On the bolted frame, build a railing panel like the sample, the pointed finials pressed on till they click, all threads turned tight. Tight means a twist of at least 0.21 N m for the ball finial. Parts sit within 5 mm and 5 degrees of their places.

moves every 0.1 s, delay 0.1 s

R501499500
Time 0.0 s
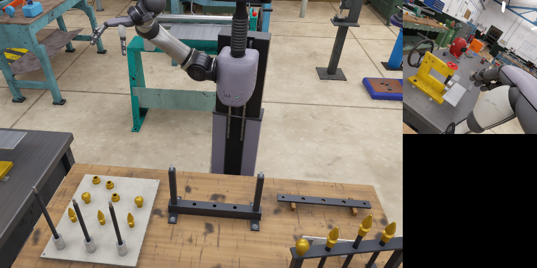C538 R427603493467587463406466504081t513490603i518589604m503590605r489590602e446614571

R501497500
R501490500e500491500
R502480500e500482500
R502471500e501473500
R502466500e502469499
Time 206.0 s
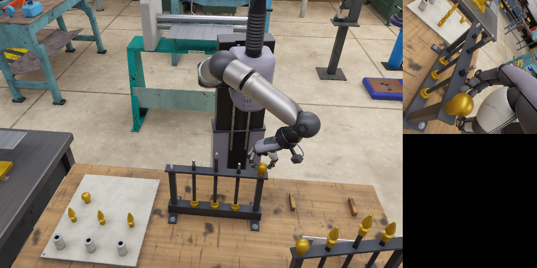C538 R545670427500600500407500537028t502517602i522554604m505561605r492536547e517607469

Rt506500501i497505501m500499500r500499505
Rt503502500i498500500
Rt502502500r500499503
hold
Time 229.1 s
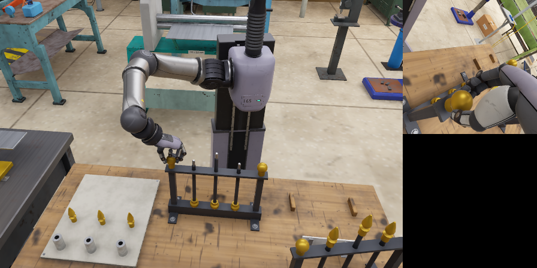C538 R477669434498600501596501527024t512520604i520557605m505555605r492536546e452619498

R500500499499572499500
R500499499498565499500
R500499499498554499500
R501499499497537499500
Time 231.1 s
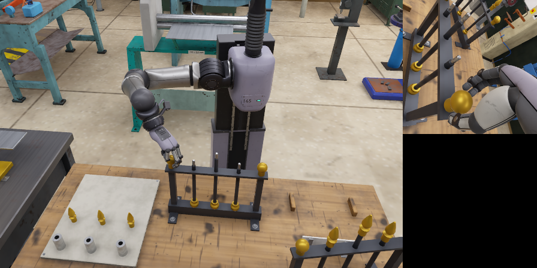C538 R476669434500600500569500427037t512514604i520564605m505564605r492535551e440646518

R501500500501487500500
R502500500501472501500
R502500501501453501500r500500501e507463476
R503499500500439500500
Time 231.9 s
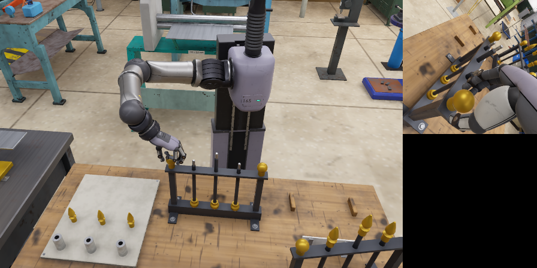C538 R476669435499600501600501497037t512514604i520564606m505564605r492534555e445629505

R503499501500423499500
R502499502500423499500
R502499502501424500500e534484466
R501499502501424500500e533477475
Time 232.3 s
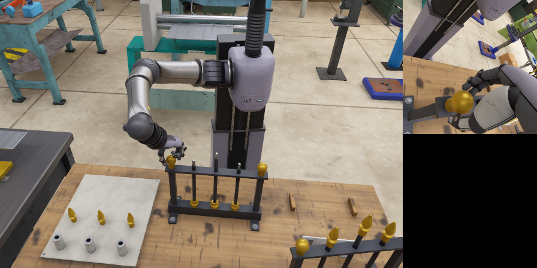C538 R477669435499600499570501571037t512514604i520564606m505564605r492534555e456622489

R501498501501424500500e532470485
R500498501501424500500e532462494
R500498501501424500500e531456504
R498498502501424500500e523458513
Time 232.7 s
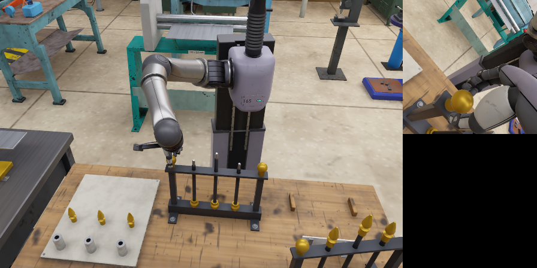C538 R477669435500600499506501600037t512514604i520564606m505564605r492534555e466614482

R498498502501424500500
R498498501501424500500
R499499500501424500500
R500499500500424500500
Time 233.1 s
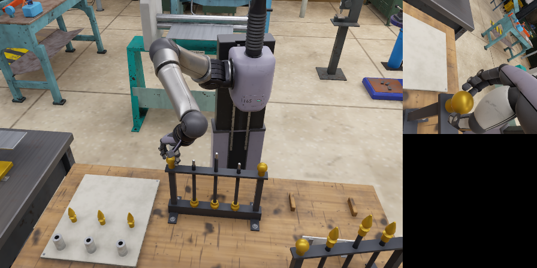C538 R476669435500600500424500565037t512514604i520564606m505564605r492534555e471603487

R502499499500424500500
R503498499500424500500
R503499499500424500500e446542546
R504499499500424501500e438576544
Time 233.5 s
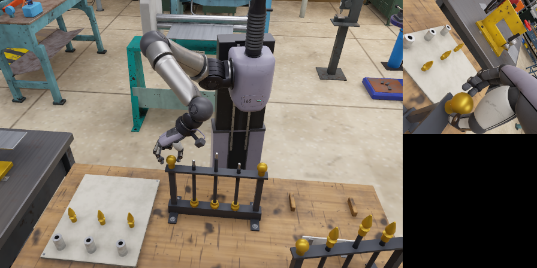C538 R476669435501600500401501490037t512514604i520564606m505564605r492534555e461603499

R505499499499424500500e441605540
R503498499498424501500e456612537
R501498500498425501500
R500499501498426501500
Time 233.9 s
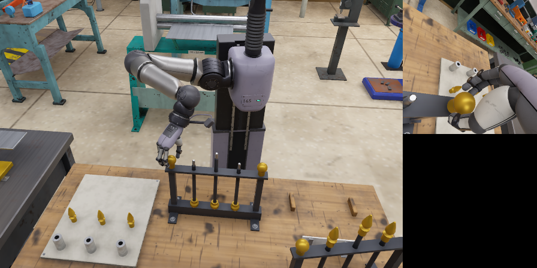C538 R477669434502600501440502420037t512514604i520564606m505564605r492534555e443629512

R500499501498434501500e494545522
R501499500498444501500
R500499500499463501500
R500499500499479500500
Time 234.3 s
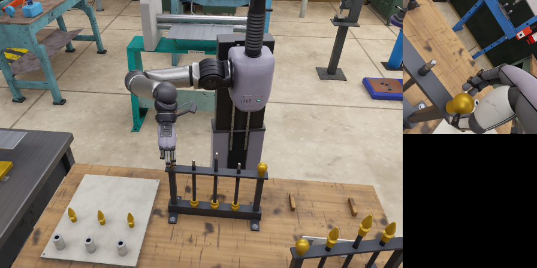C538 R477669434500600501509501400037t512514604i520564606m505564605r492534555e440648520

R501499500
hold
hold
hold
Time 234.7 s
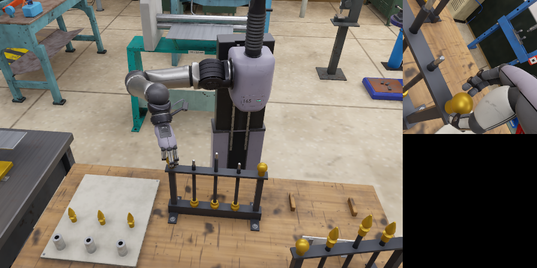C538 R477668434500600500527500404037t512514604i520564606m505564605r492534555e440648521

Rt500504500i500494500m500495500
Rt500505500
Rt500505500i500493500m500495500
Rt500499500i500493500m500495500
Rt500499500i500493500m500495500
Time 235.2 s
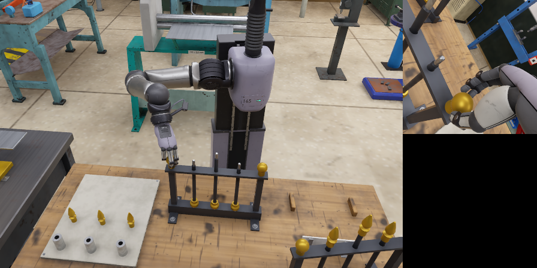C538 R477668434500600500527500404030t512517605i520559606m505560605r492534555e440648521

Ri500498500m500494500
Rt501508499i500496499m500498499
Rt502516497i499494498m500497498r500500498
R501499501500502501500i499494498
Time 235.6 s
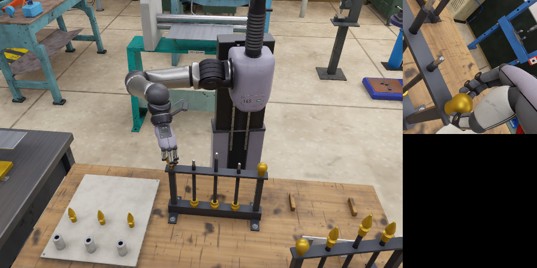C538 R477668434500600500527500404027t512515605i520555606m505556606r492534555e440648520

R501500500500513501500m500496498r500500497
R501500500500528501500i499492498m500493498
R501500500500547500500t501513497r500500498
R500500499500561500500r500500498
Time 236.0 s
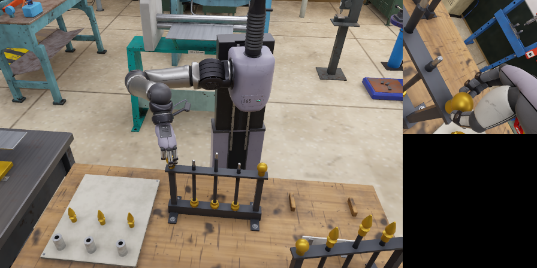C538 R477669434500600500516500401025t512518604i520555606m505557605r492534553e440648520

R500500499500570500500
R499499500499574500500t503515497i498491497r500500498
R499499500499576501500t503517496i498490497m499492497r500500498
R499499500499577501500t504518496m499491497r500500498
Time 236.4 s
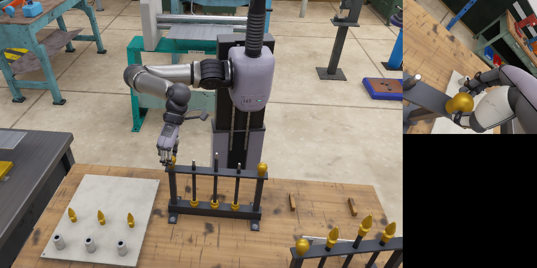C538 R477669434500600502460502409025t511519604i521554606m506557605r492534551e442637513

R500500501499577501500i498490497r500501498e537444451
R500500501499576502500t503519495e545442456
R500500502499576502500e553441461
R500500502500576502500e559444466
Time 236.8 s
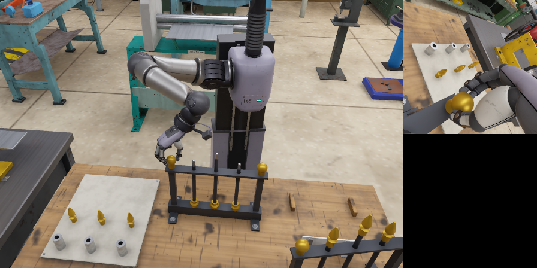C538 R476669434501600501403501477024t512519604i520554606m505556605r492535548e451619498

R500499502500577501500r500501499e561452469
R500499502499577501500e556466472
R501499502498577501500
R501499502498577501500
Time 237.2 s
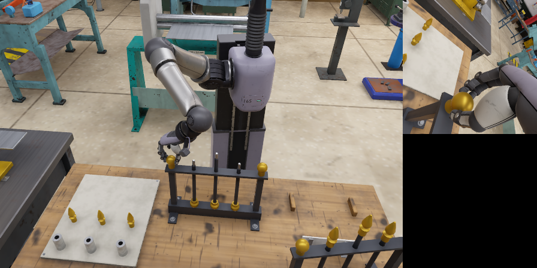C538 R476669435500600502416499555024t513519604i520554606m505556605r492536547e469604488

R502499502499577501500
R502499501500576500500
R502500501500576500500
R502500501500576500500
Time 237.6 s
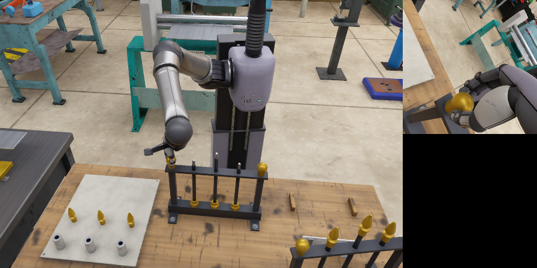C538 R476669435500600500483500599024t513519604i520554606m505556605r492536547e474605482

R502500501500576500500e465517519
R503500501500576500500e452523531
R502500500500576500500e442534542
R502500500500576499500e441541550
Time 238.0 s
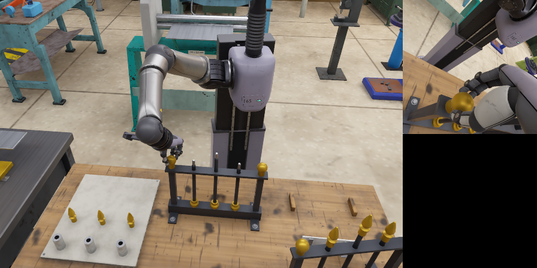C538 R476669435499600499560501580024t512519604i520554606m505556605r492536547e465610486

R502500500500576499500e445547556
R503500499500576499500e451557559
R503500499500576499500e460565556
R503499498499575499500
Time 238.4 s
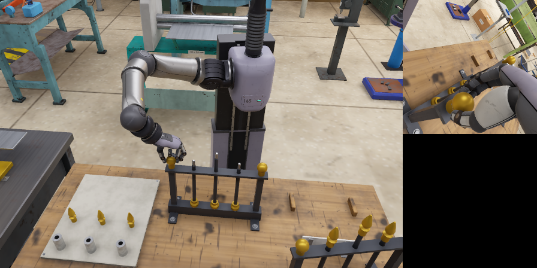C538 R477669435499600500598501521024t512519604i520554606m505556605r492536547e448622502

R502499498498568499500
R502499498498557500500
R501499499498538500500
R501499499498521500500
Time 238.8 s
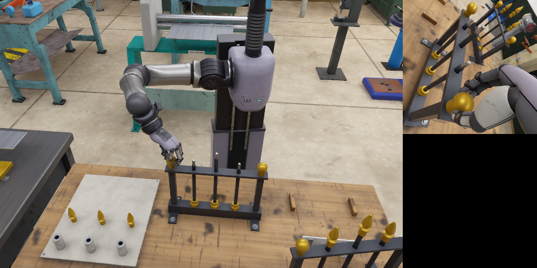C538 R477669435500600502581501441024t511519604i520554606m505556605r492536547e441641516

hold
Rt503515496m500493497
Rt503513498i498491498m501494498
Rt503513497i498491497
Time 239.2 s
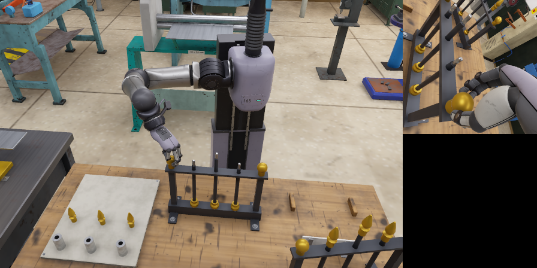C538 R477669435500600500569500427024t512519604i520554606m505556605r492536547e440645518

Rt502510498i499494498m500496498
Rt500504499i500498499m499498499
Rt499500500i500501500m499501500
Rt500498500i500502500m500502500
Rt500497500i500503500m500503500
Rt500496500i500504500m500504500
Rt500495500i500509500m500506500r500499504
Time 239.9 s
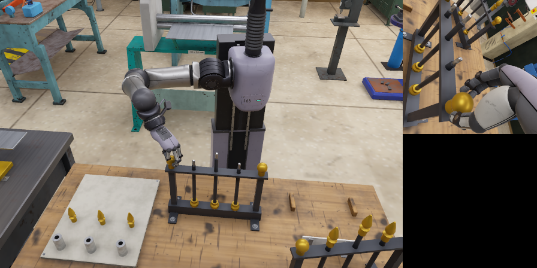C538 R477669435500600500569500427029t512516604i520557606m505558605r492536547e440645518

Rt500499500i500507500
Rr500500505
Ri500501499r500499505
R501499500500498500500
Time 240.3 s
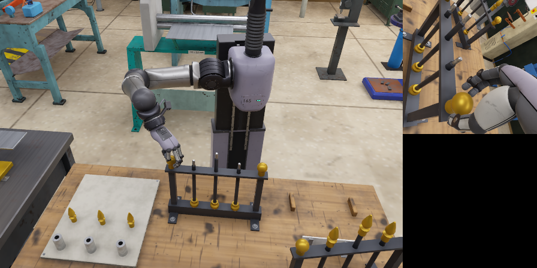C538 R477669435500600500569500427039t512513604i520564606m505564605r492535551e440646518

R501499501500487500500
R501500501500472500500
R501500501501453500500r500500501e506467478
R501500501500439500500
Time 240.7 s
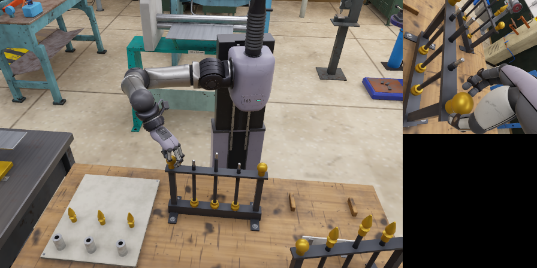C538 R477669435500600500576500435038t512514604i520564605m505564605r492534555e440643517

R502499501500430500500
R503499500499426499500
R502498500500424499500
R502498500500424499500
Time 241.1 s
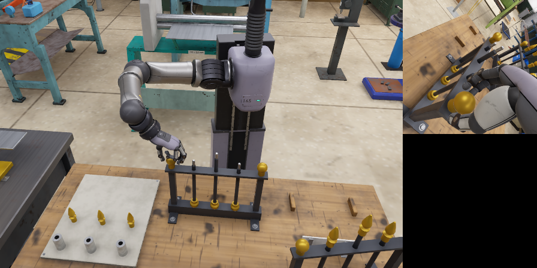C538 R476669435498600501600502498038t512514604i520564605m505564605r492534556e445630505

R502499500500424499500
R501499500500424499500
R501499500501424499500e535483465
R500499500501423499500e535475474
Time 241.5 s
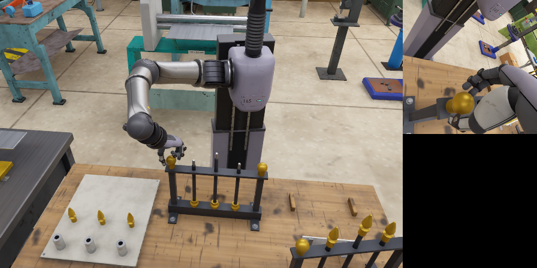C538 R476669435499600500577501564038t512514604i520564605m505564605r492534556e455623489

R500498500501424500500e534467483
R500498500501424500500e533460493
R500498501501424500500e531456503
R499498501501424500500
